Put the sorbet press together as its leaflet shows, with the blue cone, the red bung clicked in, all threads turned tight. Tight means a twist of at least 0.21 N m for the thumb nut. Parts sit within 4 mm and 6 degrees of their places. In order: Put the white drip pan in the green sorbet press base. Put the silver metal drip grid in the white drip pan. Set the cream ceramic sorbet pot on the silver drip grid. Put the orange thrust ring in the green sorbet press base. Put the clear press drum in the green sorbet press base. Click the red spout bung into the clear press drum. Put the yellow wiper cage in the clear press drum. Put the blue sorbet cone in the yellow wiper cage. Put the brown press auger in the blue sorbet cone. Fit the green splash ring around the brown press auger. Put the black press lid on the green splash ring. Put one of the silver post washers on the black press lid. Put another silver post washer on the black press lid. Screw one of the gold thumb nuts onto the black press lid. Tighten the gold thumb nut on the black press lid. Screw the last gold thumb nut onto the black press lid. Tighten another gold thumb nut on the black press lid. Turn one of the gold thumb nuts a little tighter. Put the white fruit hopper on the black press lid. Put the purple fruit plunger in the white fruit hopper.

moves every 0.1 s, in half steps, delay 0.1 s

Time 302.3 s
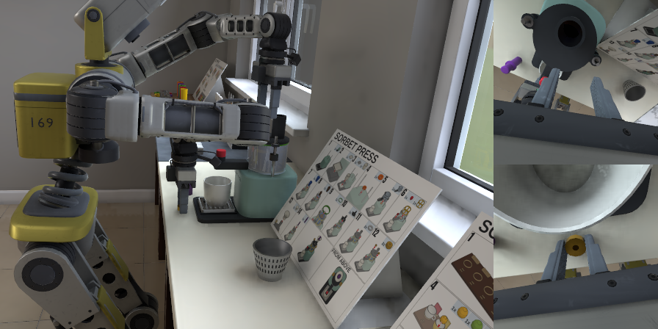C518 R465627532500600500528500404027e504552475 L514558535499600499551500414046e468510590

L422508568497466505500e436500585
L422520568497464505500e429504580
L423532567497466505500
L428544563495468504500
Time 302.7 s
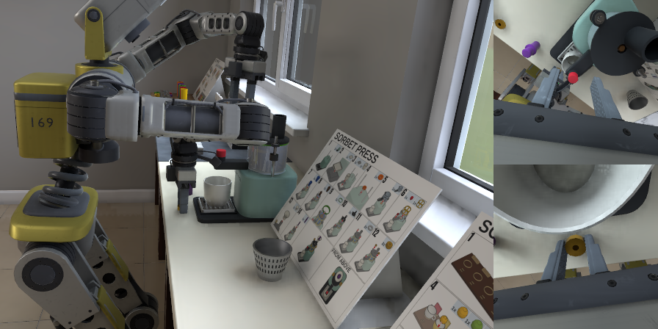C518 R465627532500600500528500404027e504552475 L497560551496600495572499431046e453510609

L432554562495468504500
L437560558497470505500
L438568554497474505500
R500496500 L443572550497476503500
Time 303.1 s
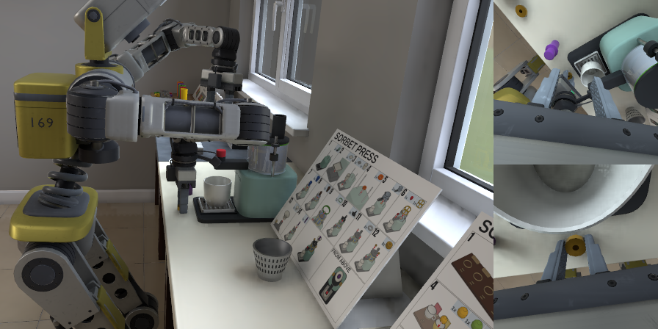C518 R465627532500600500529500404027e504552475 L482571564495599491587500450046e438519625

R498482501 L446576548497476503500e427556540
R500464500 L449578545497476503500e423554533
R503438500500498500500 L449580545497478503500
R507414499 L451580544498478501500
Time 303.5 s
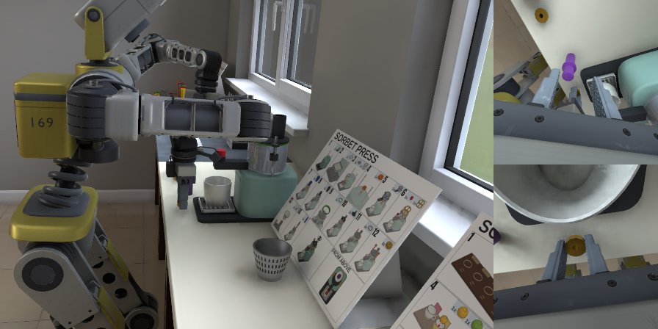C518 R465623532500600500529500404027e504550475 L470588575496599487594500467046e421531634

R513402500500498500500 L451580544497478500500
R520398499500496500500 L451580544497478500500
R529400497500494500500 L452580543498478501500
R539404496499492498500 L457574539498480501500
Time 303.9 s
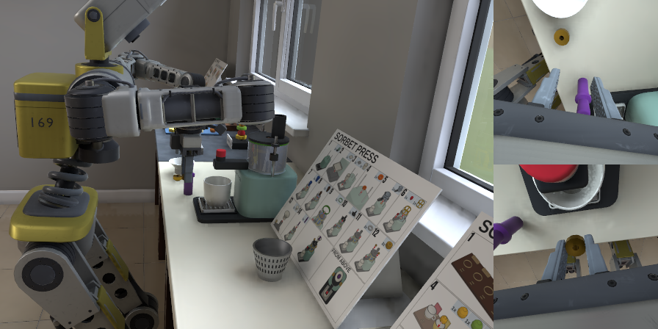C518 R468602532500600500531500405026e505539471 L459606585498599484599500484046e401546636

R550410497497488500500 L472558526498488501500
R560416497498486501500 L489540512500494500500
R571424495500486500500e497468469 L497520503500498500500
R577432493500484500500
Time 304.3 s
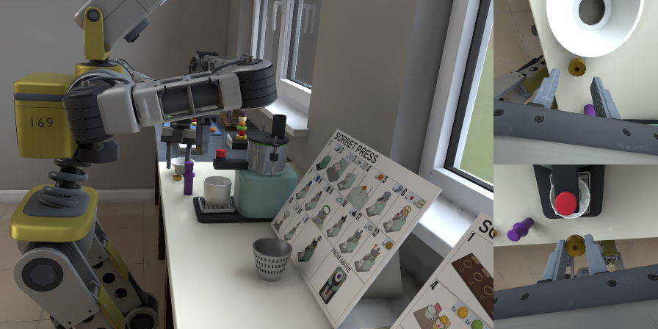C518 R478582531500600500539500408026e505530464 L452619591499598482600500494046e390552634

R583440493500482500500
R590450492499480498500
R597466491499478498500
R600480492502478499500
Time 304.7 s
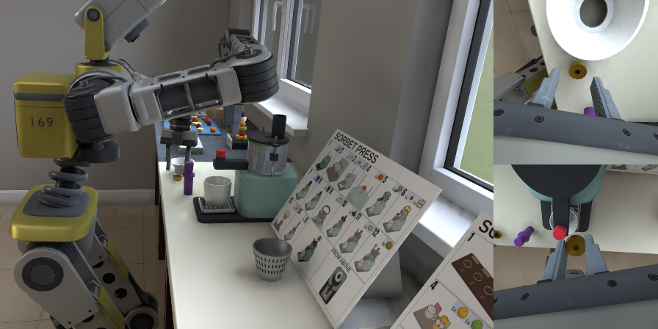C518 R497568529499600500551500414026e504526459 L452620591499598482600500494046e390552634

R602492490502478499500
R594500491499480498500
R564512496499486498500
R531518500500492497500
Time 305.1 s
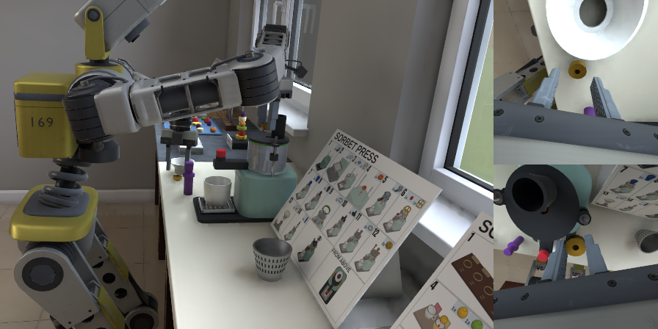C518 R519565527499600500564500424026e505528459 L452620591499598482600500494046e390552634

R511514501
hold
hold
hold
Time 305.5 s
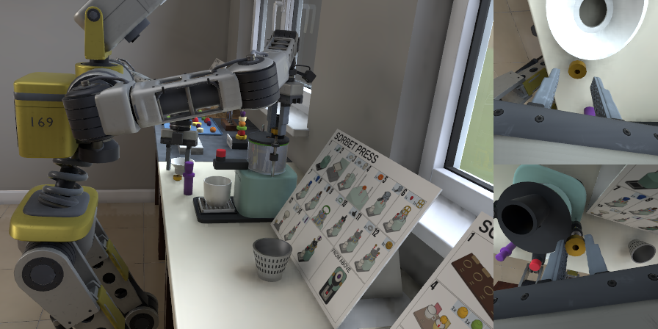C518 R523568527500600500567500426026e505529459 L452620591499598482600500494046e390552634

R502506499
R503512497
R502516499
R500518500
R500518500
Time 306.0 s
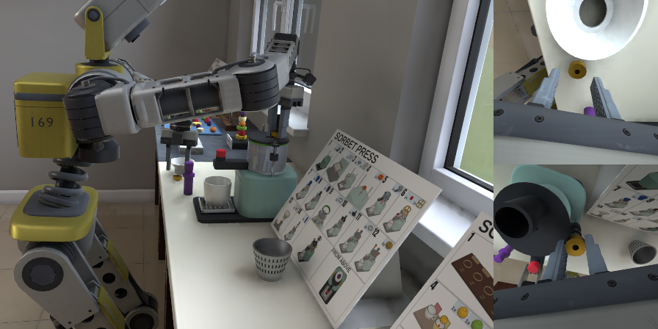C518 R523570527500600500567500426026e505530458 L452620591499598482600500494046e390552634

R500514500
hold
hold
hold
R500506500500542500505
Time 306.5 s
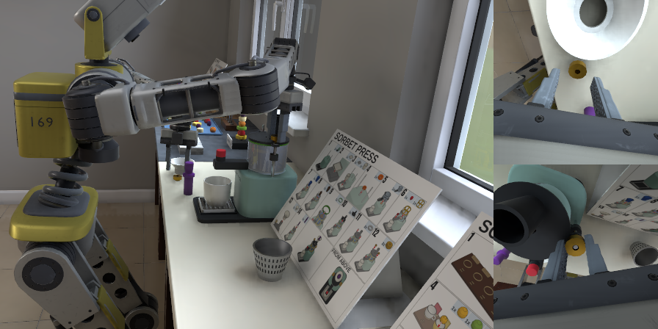C518 R523573527500600500567500426026e506532458 L452620591499598482600500494046e390552634

R500506500500586500500
R502506499500600500500e497488497
R502506499500602500500
R502506499500604500500
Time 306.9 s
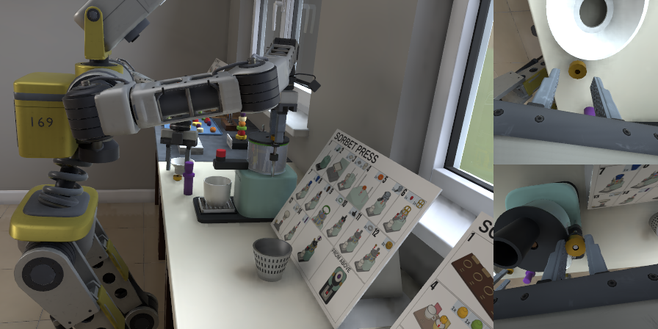C518 R523573527500600500523500403027e505530458 L452620591499598482600500494046e390552634

R502506499500604500500
R502506499500602500500
R502506499500602500500
R502506499500602500500
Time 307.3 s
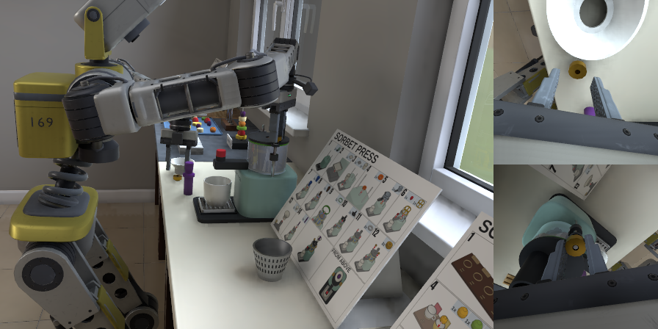C518 R523573527500600500448500415027e505528458 L452620591499598482600500494046e390552634

R502506499500602500500
R502504499499604498500e494484500
R500504497499604498500 Le503494503
R500504497500602500500
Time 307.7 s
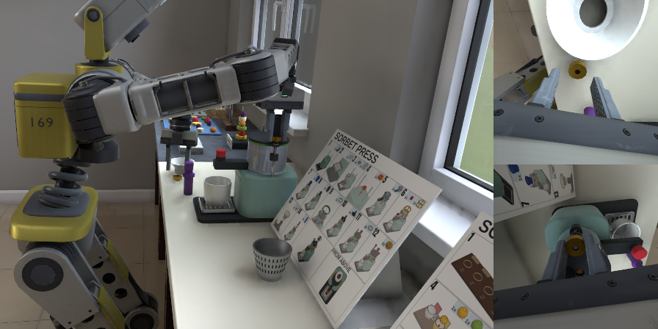C518 R523573527500600500403500476027e504526458 L452620591499598482600500494046e390552634

R500504497500602500500
R500504497498602501500
R500504497498602501500
R499504498500602500500
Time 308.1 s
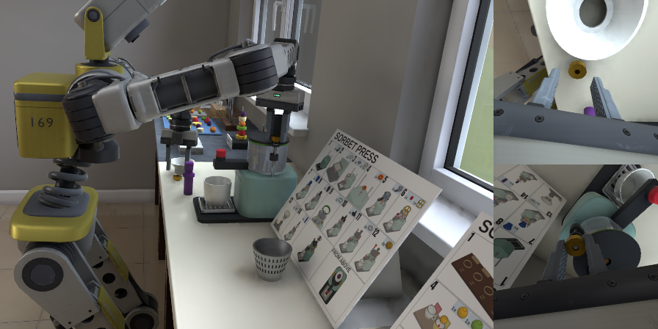C518 R523573527500600500414500551027e503523458 L452620591499598482600500494046e390551634

R499504498500602500500
R499504498498602501500
R499504498498604501500e493480504
R499504498500604500500
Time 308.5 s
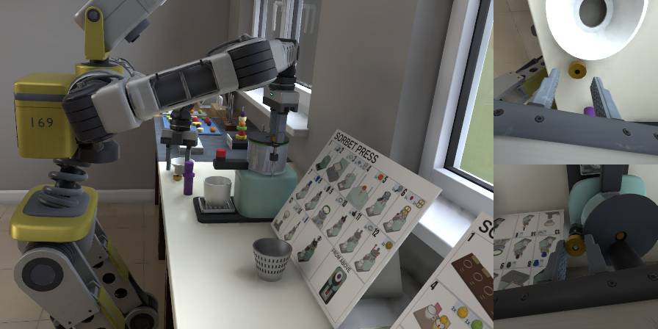C518 R523573527500600500474500597027e502521458 L452620591499598482600500494046e390551634

R499504498498602501500
R499504498498602501500
R499504498500602500500
R499504498500602500500
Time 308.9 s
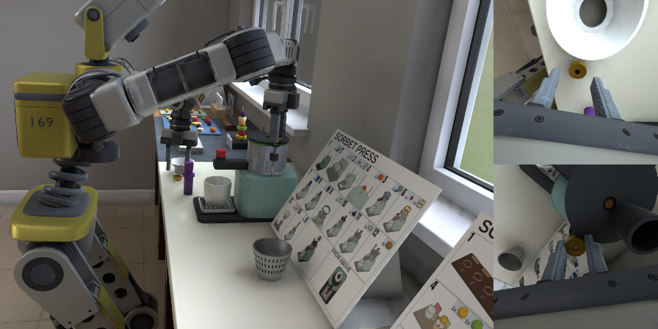C518 R523573527500600500550500587027e501517458 L452620591499598482600500494046e390551634

R500504500498602501500
R500504500498602501500
R500504500500594500500
R500504500500558500500
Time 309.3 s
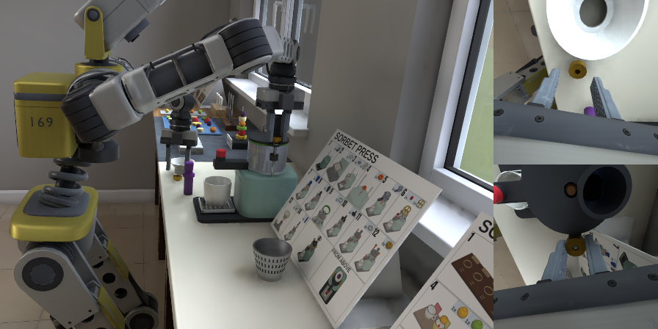C518 R523573527500600500596500527027e499513459 L452620591499598482600500494046e390551634

R500504500500522500500
hold
hold
R500504500498454501510
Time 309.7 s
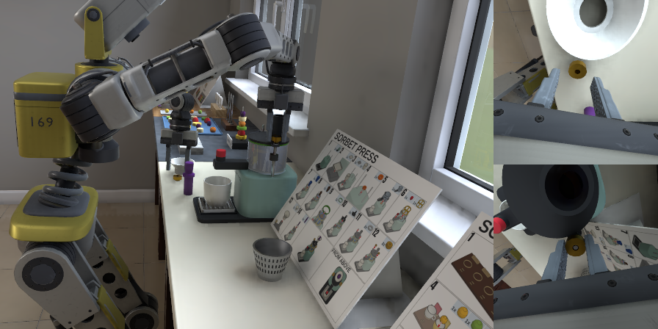C518 R523573527500600500600500501027e498512459 L452620591499598482600500494046e390551634

R500504500498408501509
R500504500500394500500e507514496
R500500500500392500500
R500498500500392500500
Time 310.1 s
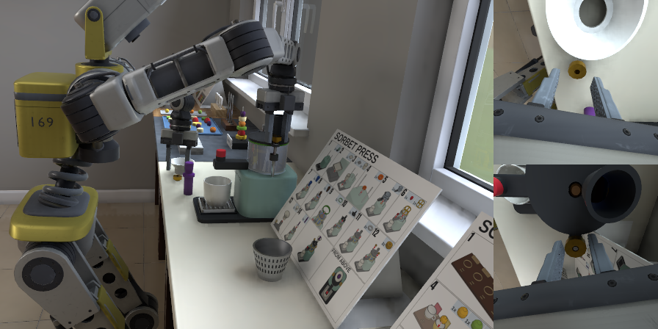C518 R523574527500600500585501552036e500514459 L452620591499598482600500494046e390551634

R500500500500394500500
R500500500500394500500
R500500500500392500500
R500500500500392500500
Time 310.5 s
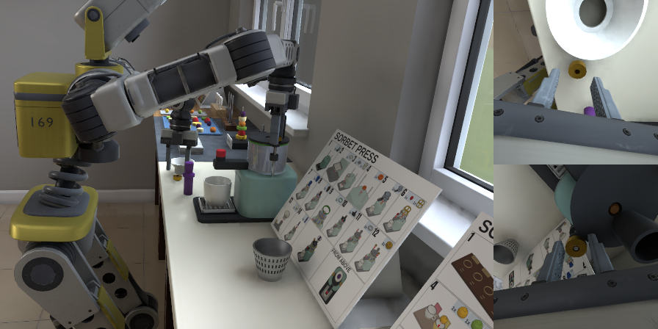C518 R523573527500600499519501598036e501518458 L452620591499598482600500494046e390551634

R500500500500394500500
R500500500501394502500
R500500500500392500500
R500500500500392500500
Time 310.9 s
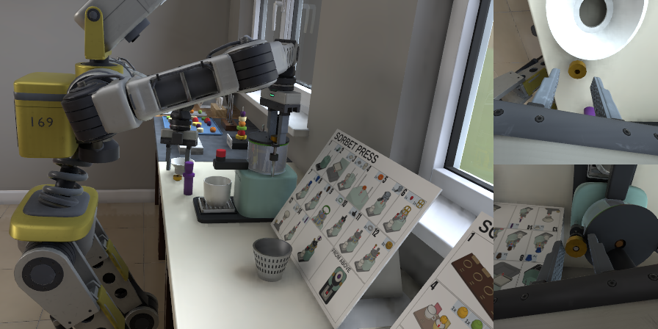C518 R523573527500600500441500581036e503522457 L452620591499598482600500494046e390551634

R500502500498394501500
R500500500498394501500e501508502
R498500501500392500500
R500500500500392500500
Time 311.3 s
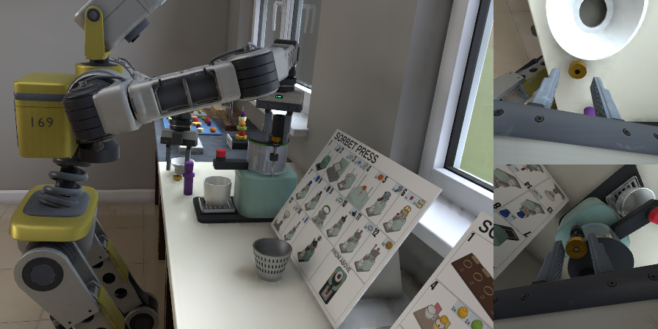C518 R523573526500600499401500512036e504525458 L452620591499598482600500494046e390551634

R500500500500394500500
R501500502501394502500
R500500500501394502500
R500500500500394500500
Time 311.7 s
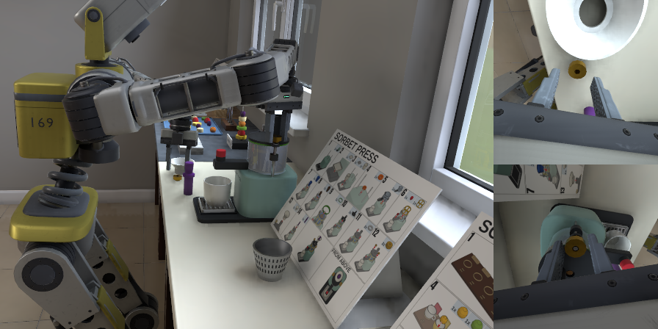C518 R523573527500600500424500435036e505528458 L452620591499598482600500494046e390551634

R500502500499392498500
R498502501498392501500
R500500500498392501500e500500503
R500500500500394500500
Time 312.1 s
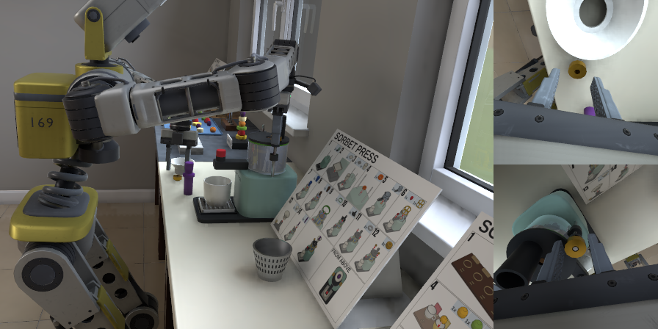C518 R523573527500600500496500400036e505531458 L452620591499598482600500494046e390551634

R500500500500394500500
R500500500500392500500
R500500500500400500500
R502500499500440500500
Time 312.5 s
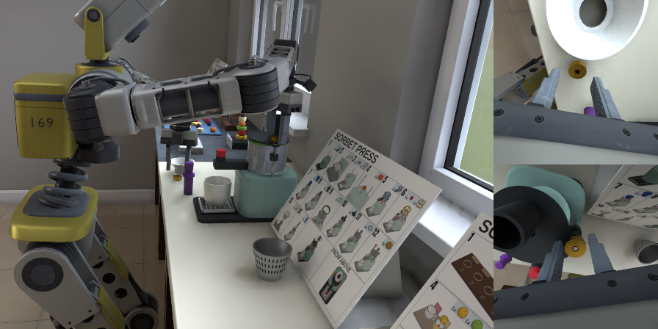C518 R523573527500600500571500429036e506532458 L452620591499598482600500494046e390551634

R500500500500480500500
hold
hold
R500500500500546500488
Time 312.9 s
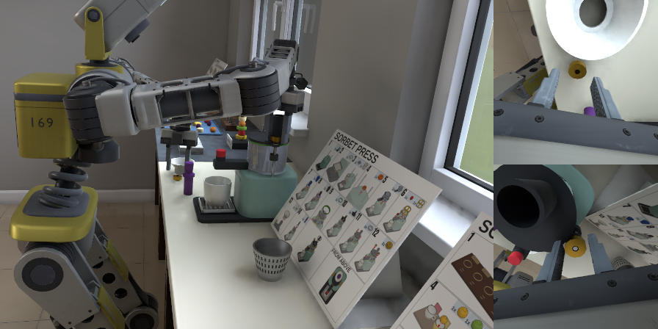C518 R523573527500600500587500451036e506532458 L452620591499598482600500494046e390551634

R500500500500592500500
R500500500500606500500
R500500500500606500495
R502500499500608500500
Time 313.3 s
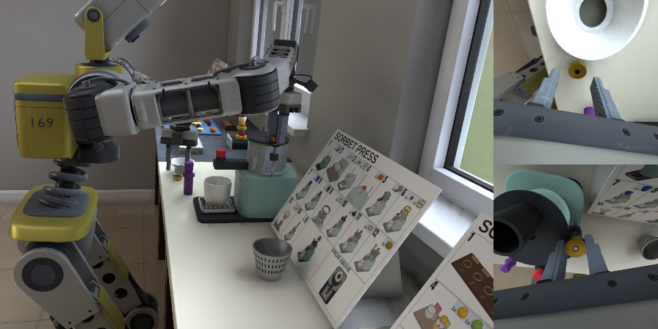C518 R523573527500600500549500413027e506532458 L452620591499598482600500494046e390551634

R502500499500608500500
R502500499500608500500e496484498
R502500499500608500500
R502500499499608498500
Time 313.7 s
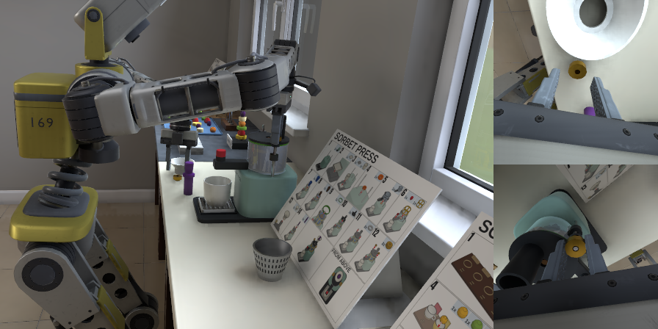C518 R523574527500600500469500405027e505529458 L452620591499598482600500494046e390551634

R502500499499606498500
R502500499500606500500
R502500499500608500500
R502500499499608498500
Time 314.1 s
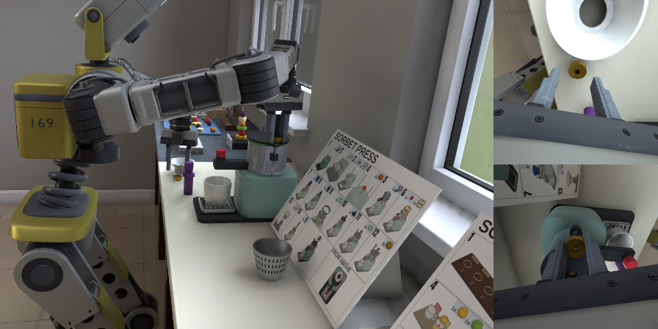C518 R523574527499600500409499458027e504527458 L452620591499598482600500494046e390551634

R500500497499608498500
R500500497499608498500
R500500497499606498500
R500500497499606498500e494480502 L500500500
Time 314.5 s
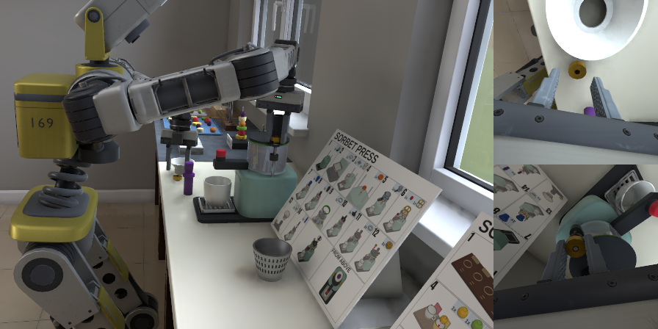C518 R523574527500600500408500539027e504525458 L452620591499598482600500494046e390551634

R499500498499608498500
R499500498499608498500
R499500498500606500500
R499500498500606500500
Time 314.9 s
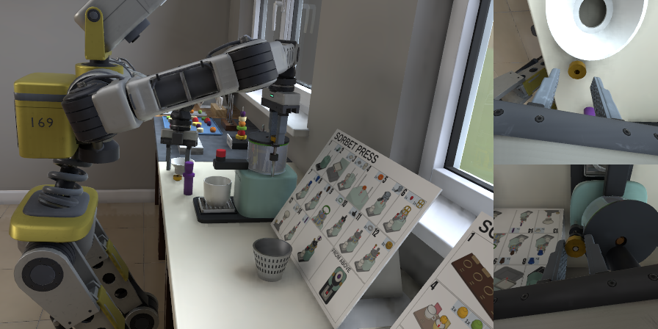C518 R523574527500600500466500594027e503521458 L452620591499598482600500494046e390551634

R499500498497608500500
R499500498498608501500
R499500498500606500500e490476503
R499500498500606500500
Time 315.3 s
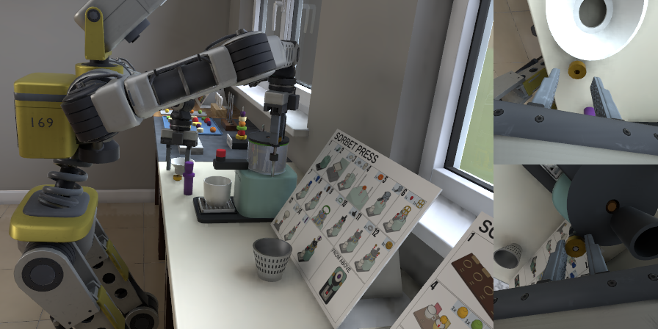C518 R523574527500600500545500589027e501518458 L452620591499598482600500494046e390551634

R500500500500608500500
R500500500499608498500
R500500500500600500500
R500500500500562500500
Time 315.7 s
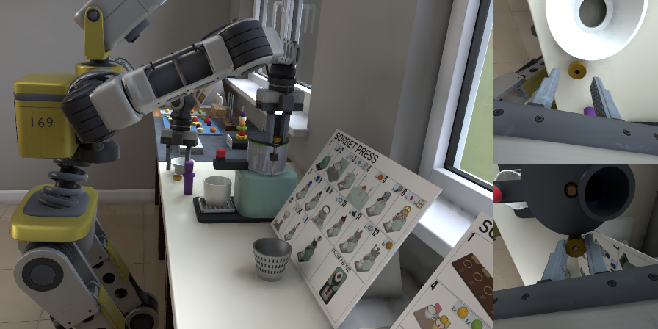C518 R523574527500600500596500527027e499513459 L452620591499598482600500494046e390551634

hold
hold
hold
R500500500500454500510
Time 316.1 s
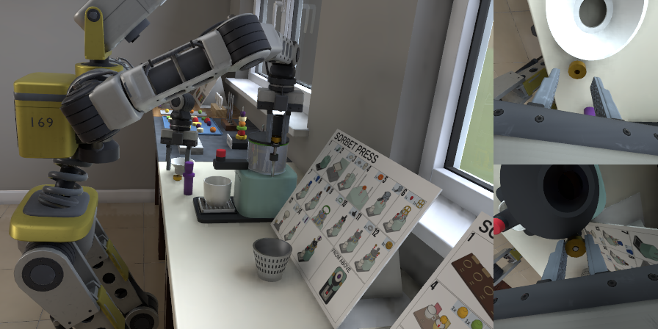C518 R523574527500600500600500500027e498512459 L452620591499598482600500494046e390551634

R500500500500408500509
R500500500500394500500
R500500500500394500500
R500500500500394500500
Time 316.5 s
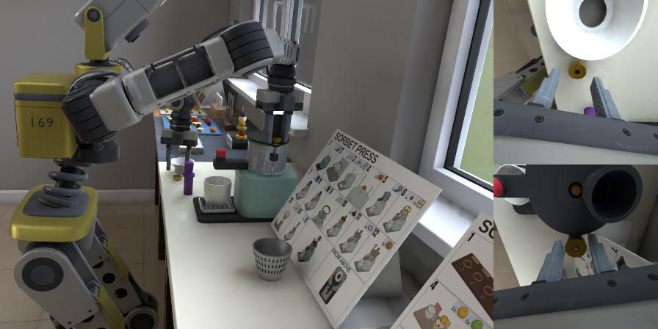C518 R523574527500600500585500552036e500515458 L452620591499598482600500494046e390551634

R500500500500392500500
R500500500500392500500
R502500499500394500500
R500502500500394500500
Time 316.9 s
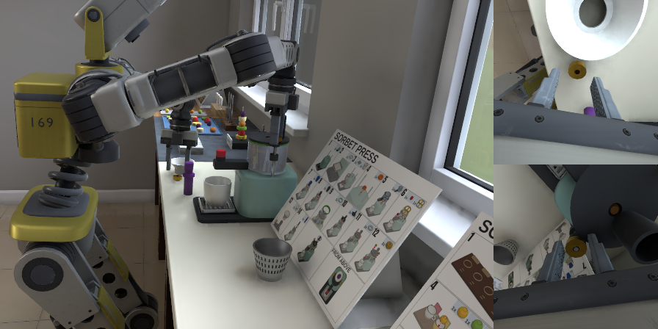C518 R523574527500600500519500598036e502519458 L452620591499598482600500494046e390551634

R500500500500394500500e504510502
R500500500500392500500
R500500500500392500500
R500500500500394500500
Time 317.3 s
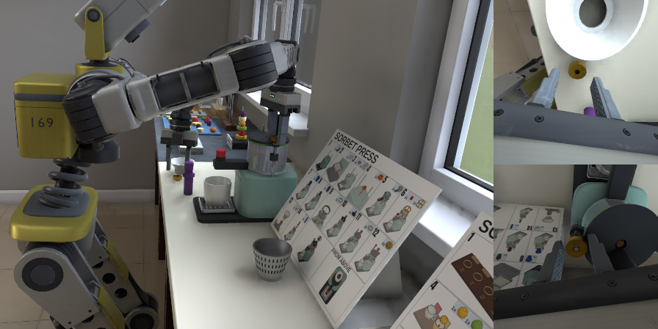C518 R523574527500600500441500581036e503522457 L452620591499598482600500494046e390551634

R500500500500394500500
R500500500500392500500
R500502500500392500500
R500500500500394500500
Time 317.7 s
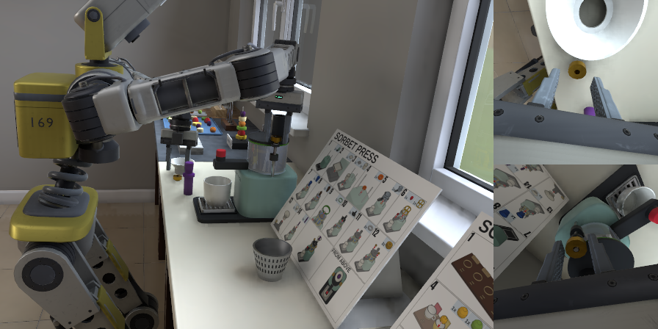C518 R523574526500600500401500512036e504526457 L452620591499598482600500494046e390551634

R500500500498394501500
R498500501498392501500e500504500
R498500501500392500500
R500500500500394500500
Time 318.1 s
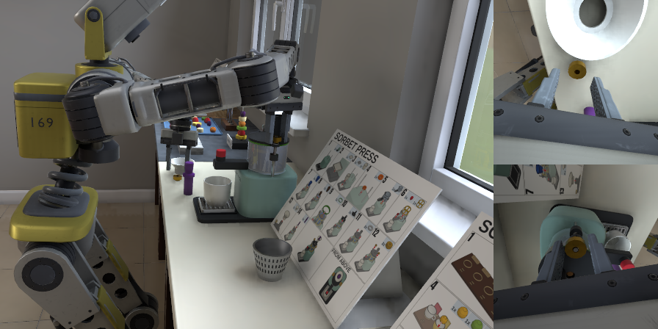C518 R523574527500600499424500435036e505528458 L452620591499598482600500494046e390551634

R502500499500394500500
R500500500500392500500
R500500500500392500500
R500500500498394501500
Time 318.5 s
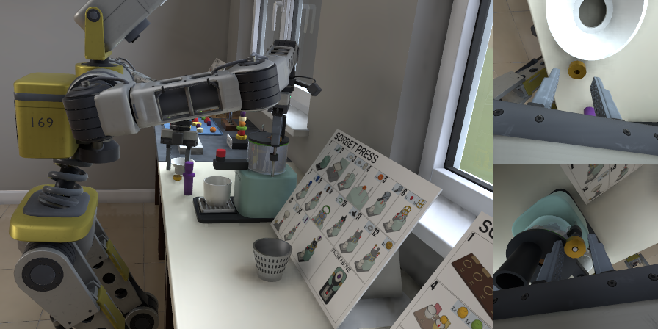C518 R523574527500600500495500400036e505530458 L452620591499598482600500494046e390551634

R500500500498394501500
R501500502500392500500
R500500500500400500500
R498500501500440500500
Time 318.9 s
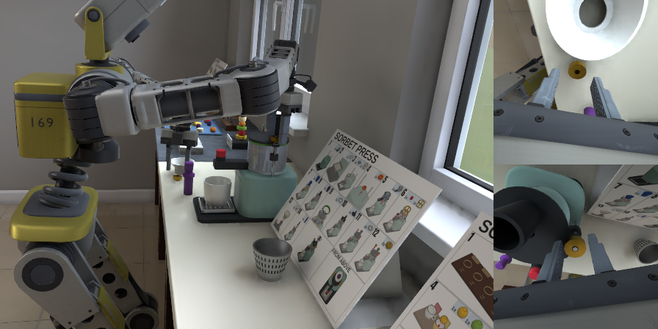C518 R523574527500600500570500429036e506532458 L452620591499598482600500494046e390551634

R500502500500480500500
hold
R500500500
R500500500500508500488
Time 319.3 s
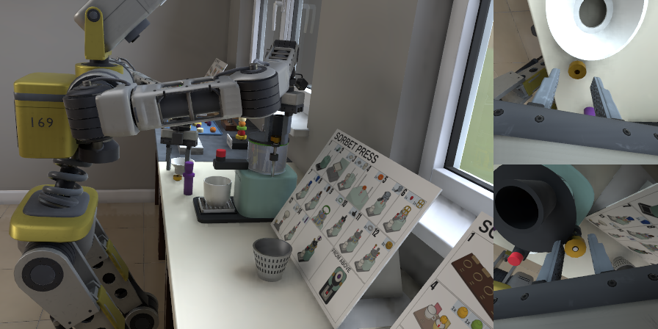C518 R523574527500600500587500450036e506533458 L452620591499598482600500494046e390551634

R500500500500546500500
R500500500500586500500
R500500500500604500493e497486500
R500500500500608500500
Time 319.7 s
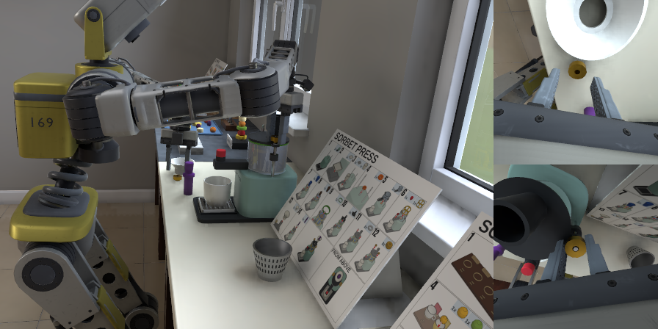C518 R523574527500600500565500424028e506533458 L452620591499598482600500494046e390551634

R500500500500608500500
R502500499500606500500
R502500499500606500500
R502500499500608500500
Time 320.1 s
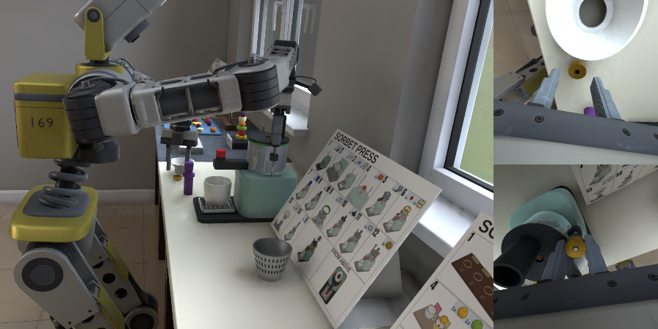C518 R523574527500600500489500401027e505530458 L452620591499598482600500494046e390551634

R502500499499608498500
R502500499499608498500
R502500499500608500500e496484498
R502500499500606500500
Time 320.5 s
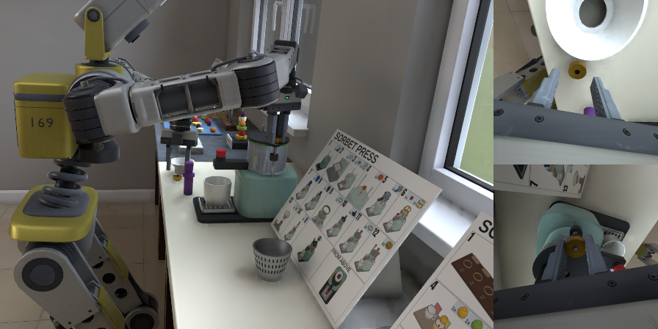C518 R523574527500600500419500441027e505529458 L452620591499598482600500494046e390551634

R502500499499606498500
R502500499499608498500
R500500497499608498500
R500500497499606498500
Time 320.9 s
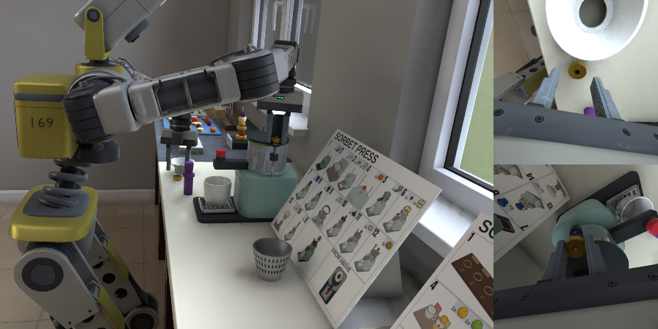C518 R523574527500600500402500519027e504526458 L452620591499598482600500494046e390551634

R499500498499606498500
R499500498499608498500
R499500498499608498500e493480501
R499500498499606498500
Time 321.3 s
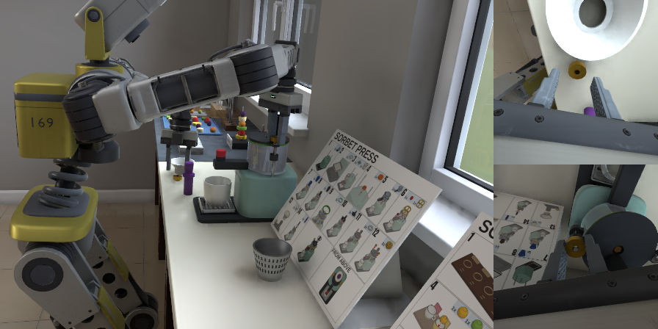C518 R523574527500600500447500585027e503523457 L452620591499598482600500494046e390551634

R499500498499606498500
R499500498500608500500
R499500498500608500500
R500500500500606500500
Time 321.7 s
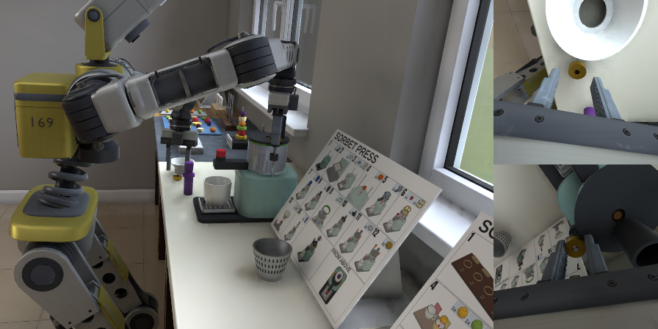C518 R523574527500600500526500596027e502519458 L452620591499598482600500494046e390551634

R500500500500606500500e490476506
R500500500500608500500
R500500500500608500500
R500500500500600500500
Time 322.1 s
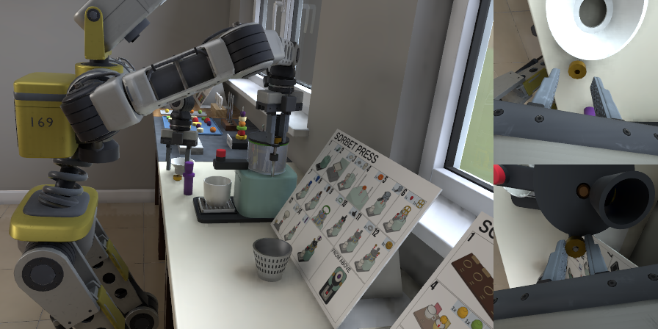C518 R523574527500600500589500546026e500515458 L452620591499598482600500494046e390551634

R500500500500560500500
R500500500500520500500
hold
hold
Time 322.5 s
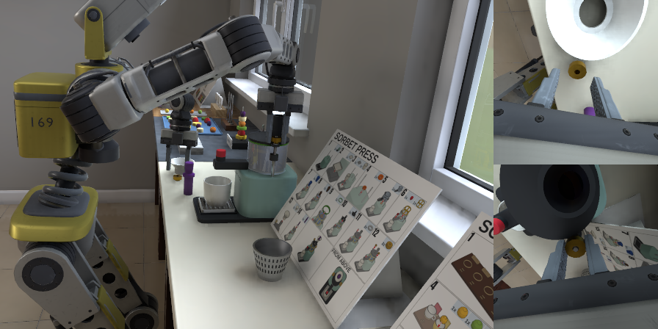C518 R523574527500600500600500500026e499512459 L452620591499598482600500494046e390551634

R500500500500454500510
R500500500500408500509
R500500500500394500500
R500500500500394500500
